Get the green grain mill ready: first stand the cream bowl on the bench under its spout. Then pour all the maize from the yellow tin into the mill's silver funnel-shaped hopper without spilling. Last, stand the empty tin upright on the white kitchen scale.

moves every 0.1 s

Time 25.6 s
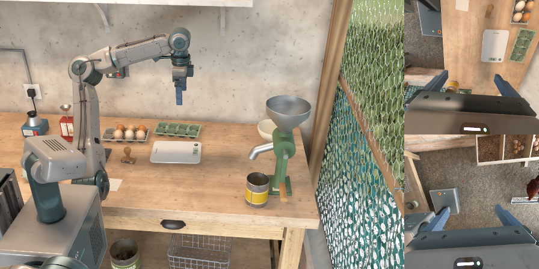C532 R458659327500600500491500400110e377640348 L482671590500600500509500600110e396645591

R499499500 L499499500
R499497500 L499497500
R499493500e500494500 L499493500e500494500
R499487500e500487500 L499486500e500487500
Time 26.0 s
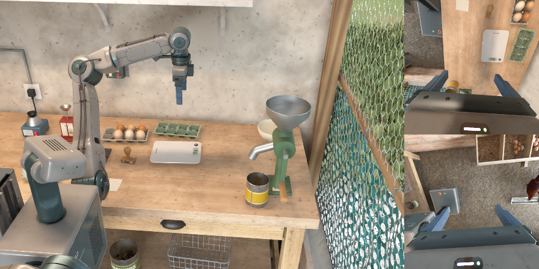C532 R458658327500600500491500400110e378639348 L482670590500600500509500600110e397645591

R498479500e499480499 L498479500e500480501
R498472500e500474500 L498472500e500474499
R498466500e502470503 L498466500e501470497
R499467500e502470502 L499466500e501470497
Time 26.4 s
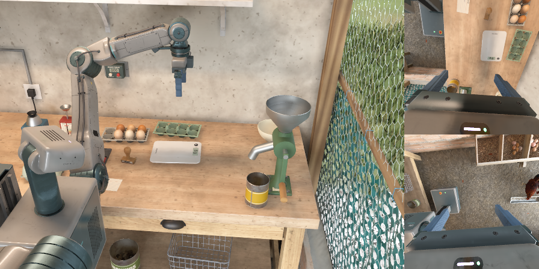C532 R457649327500600500491500400110e378632348 L482661590500600500509500600110e397637591

R499467500e502470502 L499467500e501470498
R499469500e501471501 L499469500e501471499
R499471500e500472500 L499471500e500472500
R498472500e499473499 L498472500e500473501
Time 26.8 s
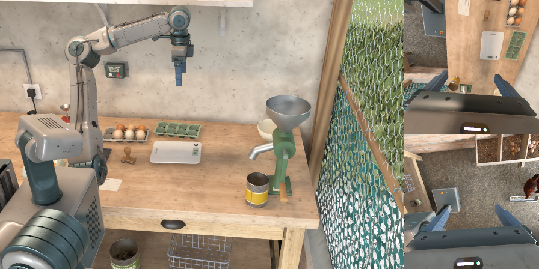C532 R458639327500600500491500400110e378622349 L482651590500600500509500600110e397628590

R498472500e500472500 L498472500e500472500
R498471500e500472500 L499471500e500472500
R499471500e500472500 L499471500e500472500
R499471500e500472500 L499471500e500472500
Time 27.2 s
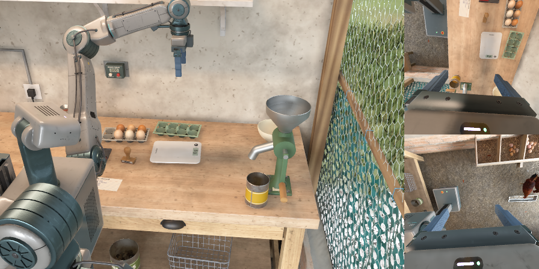C532 R458631327500600500491500400110e378613349 L482643590500600500509500600110e397619590

R499471500e500472500 L499471500e500472500
R499471500e500472500 L499471500e500472500
R499471500e500472500 L498471500e500472500
R499472500e500472499 L498472500e500472501
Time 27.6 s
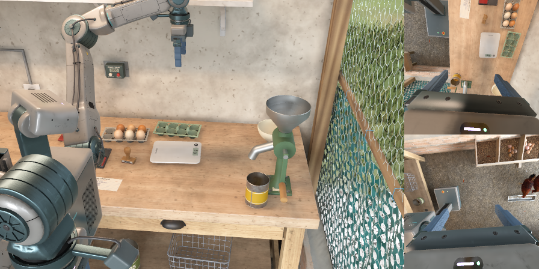C532 R458621327500600500491500400110e378604349 L482633590500600500509500600110e397610590

R499474500e499473498 L499474500e499473502
R498478500e497475496 L499478500e499476504
R498484500e497482497 L499484500e499483504
hold
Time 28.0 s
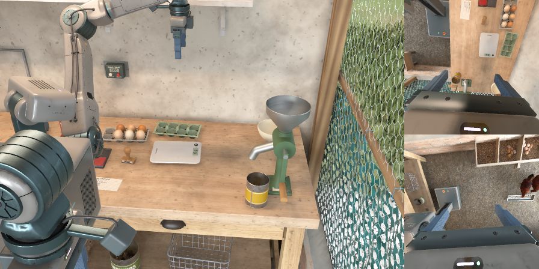C532 R458615327500600500491500400110e377596348 L482627590500600500509500600110e397602591

hold
R499498500
hold
hold
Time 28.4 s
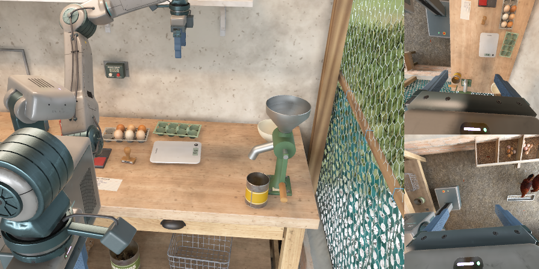C532 R458615327500600500491500400110e377595348 L482626590500600500509500600110e397601591

hold
hold
L498499501
L499502504500501499500
L501506510501502499500
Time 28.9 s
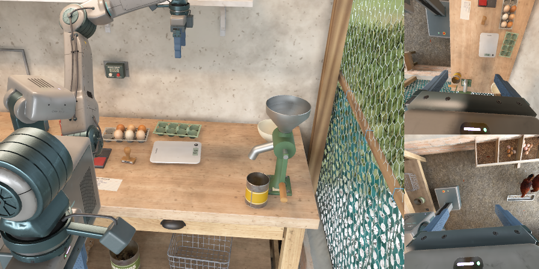C532 R458614327500600500491500400110e377595348 L482626590500600500509500600110e397601592

L504511517501504498500
L506516524501505498500
L508521531502507497500
L510527536503508496500
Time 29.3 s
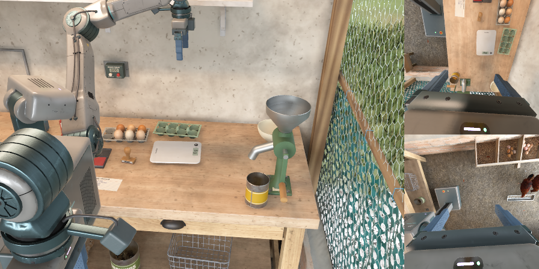C532 R458615327500600500491500400110e377595348 L484631597502600501514499599110e397606597

L513533541504510496500
L516539544504512496500
L519544545505513495500
L522549546505514495500
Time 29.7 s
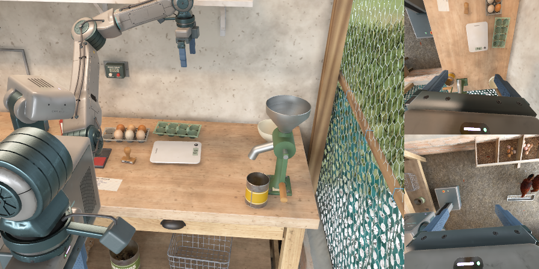C532 R458614327500600500491500400110e377595348 L489643611507600504526494596110e400619608

L525554545506515494500
L528559543507516494500
L531562539508516494500
L534564534508517494500
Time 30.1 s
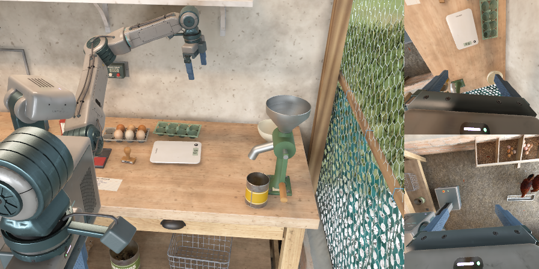C532 R458614327500600500491500400110e377595348 L498662625515598509542485590110e406640620

L537565529509517494500
L539565523509517494500
L540565517510517494500
L540562511510517494500
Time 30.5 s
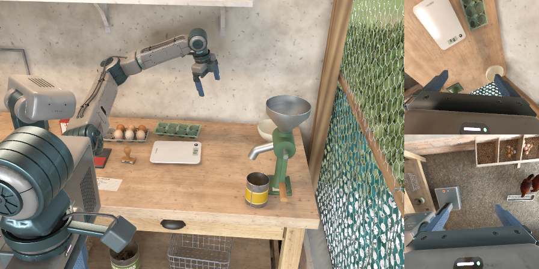C532 R458614327500600500491500400110e377595348 L511683634523596514556475579110e414664626

L540559505510516495500e528572501
L539555500510515495500e528565496
L537551495509514495500e529563492
L535545492509513496500
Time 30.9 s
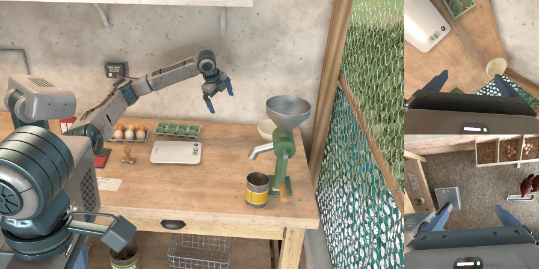C532 R458614327500600500491500400110e377595348 L524702635532593519567464564110e423686625

L532540490508512496500
L529534488508511496500
L525529488507509497500
L521523488506508497500
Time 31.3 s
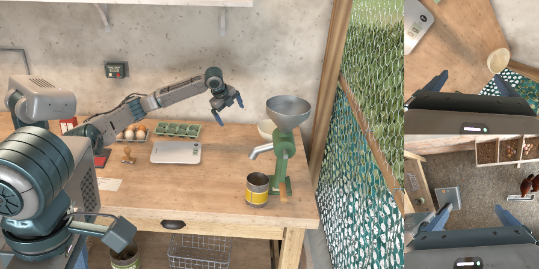C532 R458614327500600500491500400110e377595348 L534715632538590523573456552110e430702621

L517517489505506498500
L512512492504505498500
L508507494
hold
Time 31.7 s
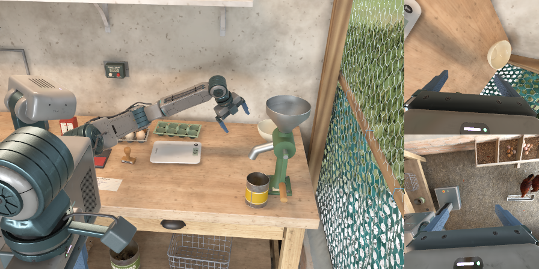C532 R458614327500600500491500400110e377595348 L539720629541588525575452545110e434709618

hold
hold
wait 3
L498497499
L497497499
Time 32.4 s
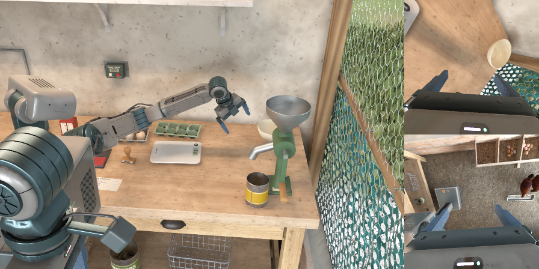C532 R458614327500600500491500400110e377595348 L540720628542588525575452545110e434710618

hold
hold
hold
hold
L502500503500500500496
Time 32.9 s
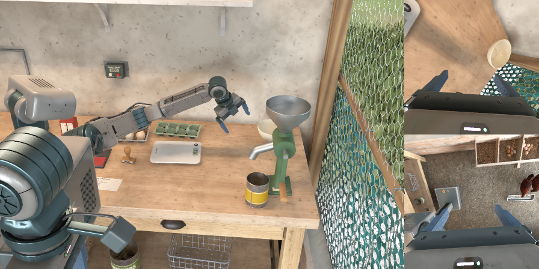C532 R458614327500600500491500400110e377595348 L539720628542588525575452545110e434709618

L507502507500500500483
L515505514
L523509521500500500474
L532514530
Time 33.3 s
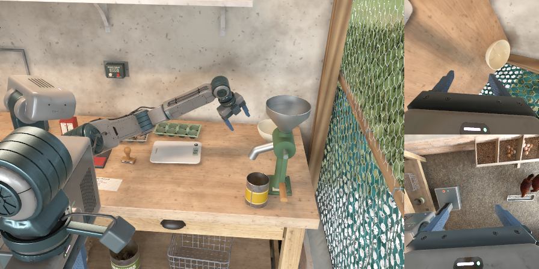C532 R458614327500600500491500400110e377595348 L543722632542588524575452545074e439714615

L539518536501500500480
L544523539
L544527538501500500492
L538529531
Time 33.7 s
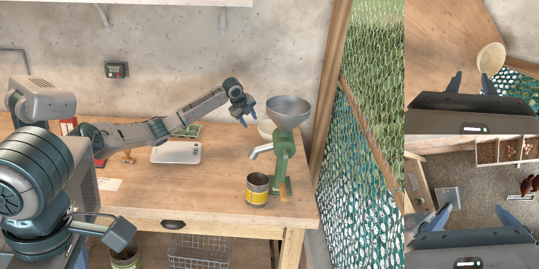C532 R458614327500600500491500400110e377595348 L557729644541588524575452545046e456718605

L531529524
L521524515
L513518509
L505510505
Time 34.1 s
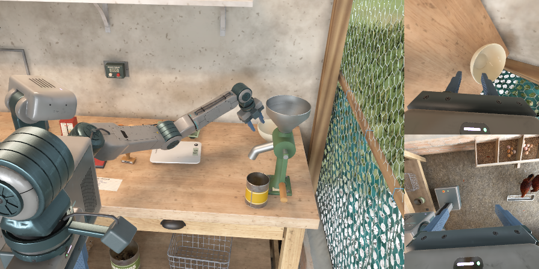C532 R458614327500600500491500400110e377595348 L565738651541588524576452545046e466717598

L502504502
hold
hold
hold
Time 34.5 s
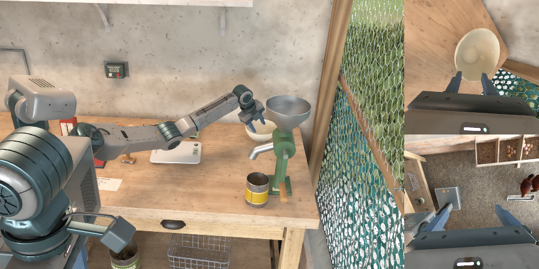C532 R458614327500600500491500400110e377595348 L566739651541588525575452545046e466717598

hold
hold
L493499500499500502500
L487499502497500504500
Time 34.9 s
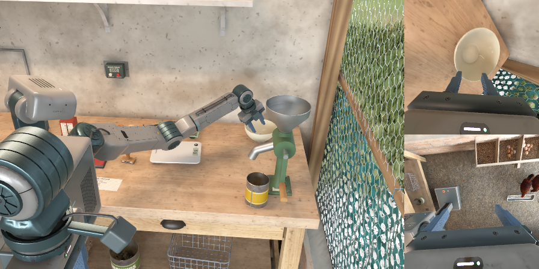C532 R458614327500600500491500400110e377595348 L565739651541588524576453545046e466717598

L475501504494500509500
L467505505492500513500
L471516506493500512500
L481525507495500509500
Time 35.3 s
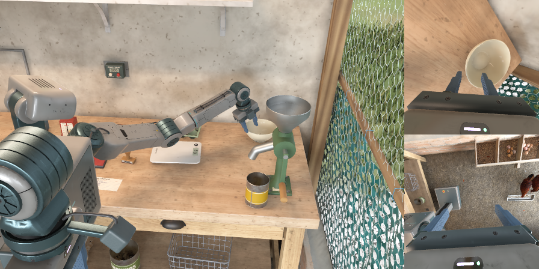C532 R458614327500600500491500400110e377595348 L558741653531593518580464548046e465715600

L492526506
L499522504
L501515502
L501509501
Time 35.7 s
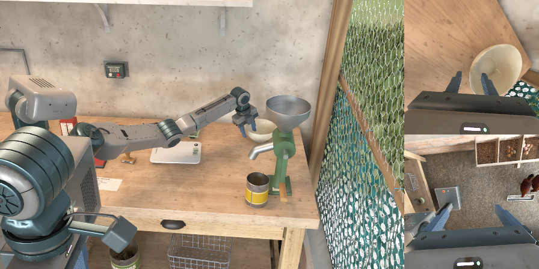C532 R458614327500600500491500400110e377595348 L557750655527595516582469548046e466715599

hold
hold
hold
L499499500500500500460
L499499500500500500460
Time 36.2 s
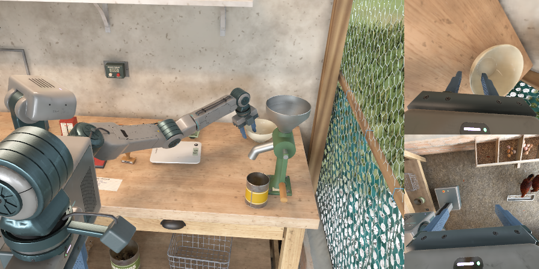C532 R458614327500600500491500400110e377595348 L557751655527595516582469548046e467715598

L499498499500500500460
L499498499500500500462
hold
hold
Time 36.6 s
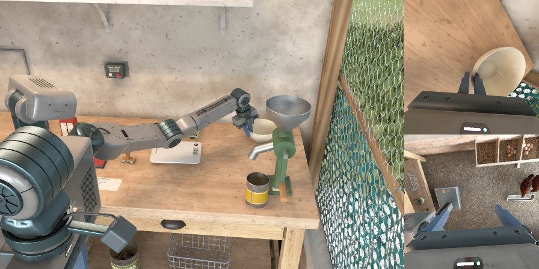C532 R458614327500600500491500400110e377595348 L557751655526595516582469548010e467715598

hold
L499493499
L499489499
L499481499
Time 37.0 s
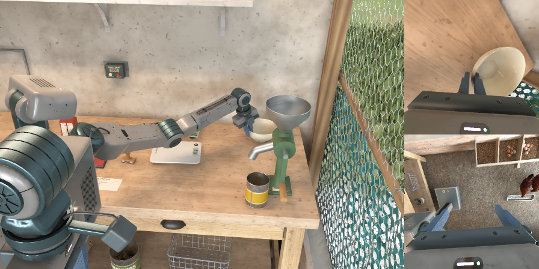C532 R458614327500600500491500400110e377595348 L557751655526595516582470549010e467714598

L499476500
L499475500
L499479499501500498500
L498486499
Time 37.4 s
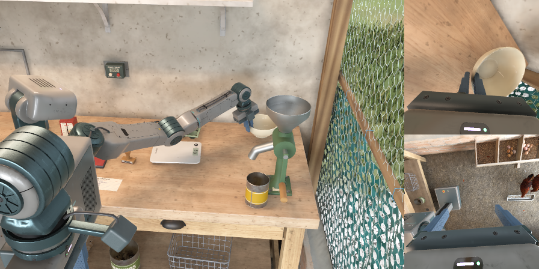C532 R458614327500600500491500400110e377595348 L557745655526595516582470549009e468712599

hold
hold
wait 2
L499496499
L499495499
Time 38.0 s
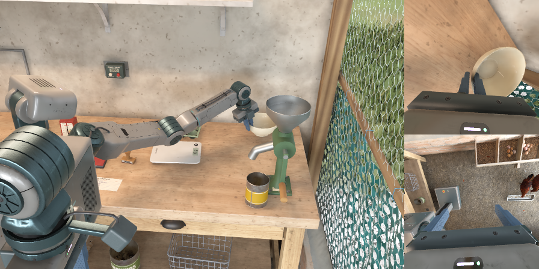C532 R458614327500600500491500400110e377595348 L557743655527595516582469548009e467712599

hold
hold
hold
L499496498
R498497498e502496500 L499493498e502496499
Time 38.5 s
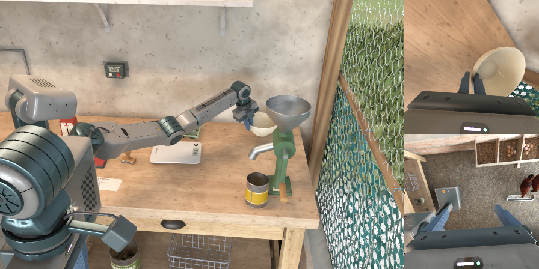C532 R458614327500600500491500400110e377595348 L557743655527595516582469548009e468712599

R498491498e502491500 L499488499e502490499
R498484498e502484500 L499481499e502483499
R498477498e502477500 L499474499e502477499
R497471499e502472501 L499468499e502472499
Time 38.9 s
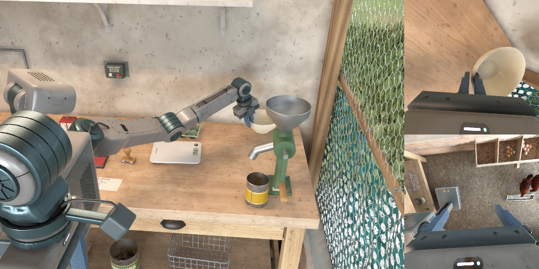C532 R458609327500600500491500400110e377591348 L557738655526595516582469548009e468708599

R497465499e504468503 L499462499e502468499
R498465499e504468503 L498462499e502468500
R498466498e504468503 L498462499e502468500
R498468498e503470501 L498465499e501469500
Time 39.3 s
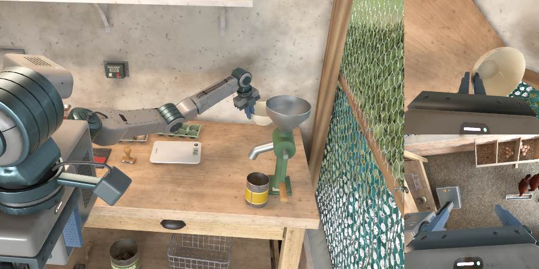C532 R458598327500600500491500400110e378581349 L557727655526595516582469549009e468698599

R498469498e502470501 L499466499e501470499
R498470498e502470500 L499467499e501470499
R498471498e502470500 L499467499e501470499
R498471498e502470500 L499467499e501470499
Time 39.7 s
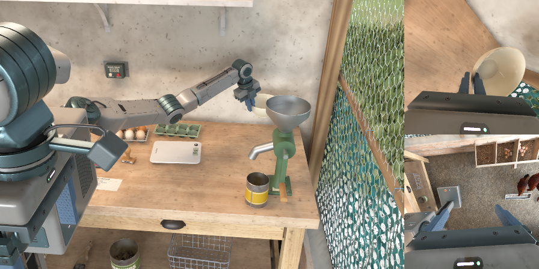C532 R458588327500600500491500400110e378571349 L557717655527595516582469548009e468688599

R498471498e501471500 L498468498e501471499
R498470498e502470500 L498467498e501471499
R498470498e502470500 L498467498e501470499
R498469499e502470501 L499466499e501469499
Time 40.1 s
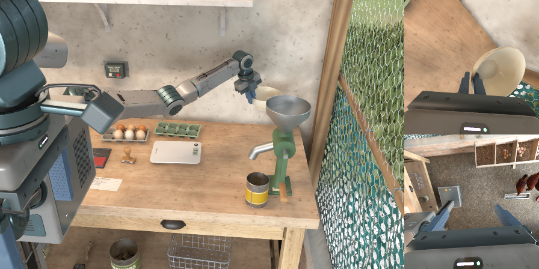C532 R458579327500600500491500400110e378562349 L557707655526595516582469548009e468679599

R498470499e502470500 L499467499e502470499
R497471498e502470500 L499467499e501470499
R498473498e501472499 L498470499e501471499
R498478498e499474497 L498474499e500473499
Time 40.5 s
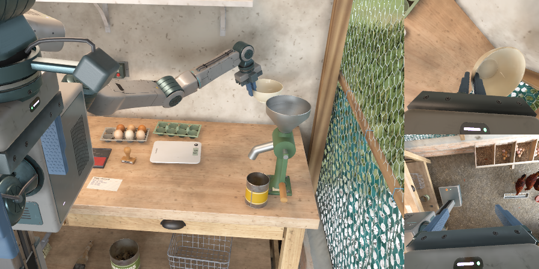C532 R458570327500600500491500400110e378552349 L557698655527595516582469548009e468669599

R498484498e500481497 L498481499e500481499
hold
hold
hold
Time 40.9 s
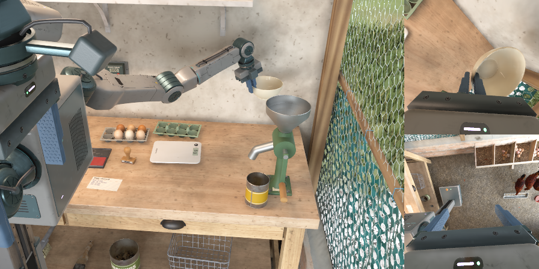C532 R458567327500600500491500400110e377548348 L557695655527595516582469548009e468664599

hold
L497499495
L495503491501501499500
L490511482501503499500
